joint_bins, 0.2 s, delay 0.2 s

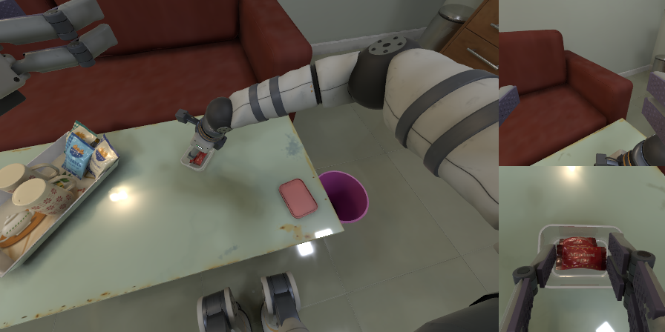R joints 113 12 67 81 62 37 33, 533 56 83, 36 39 -85, 79 -60 6, 54. L joints 135 76 81 144 12 35 86, 483 137 456, 84 -53 -7, -54 -84 2, 120. Torso joints 279. Camera 164 -16 562, 48 -12 -87, -25 -97 0

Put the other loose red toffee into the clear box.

125 127 127 125 127 126 128 99 128 128 128 128 128 128 128 255 128
